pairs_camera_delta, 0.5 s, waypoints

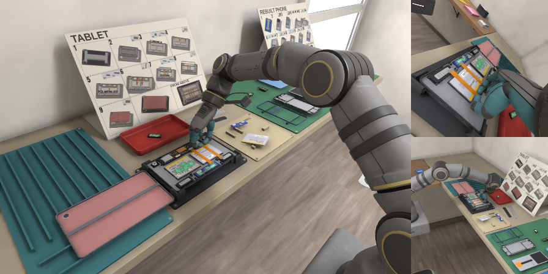R -11 26 721, -1 84 54, -72 37 -59, 0, tips 15 30 90, 16 46 91, 6 37 56. Base. Camera 1303, 4 -82 -57

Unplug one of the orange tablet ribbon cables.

position x=+0 y=+2 z=+1 rotation rx=+0.0 ry=+0.1 rz=-0.1 grip=+8 thumb thumb_x=+0 thumb_y=-8 thumb_z=+1 index index_x=-1 index_y=+9 index_z=+0 middle middle_x=+0 middle_y=+0 middle_z=+1 | base forward=+0 left=+0 turn_left=+0.0
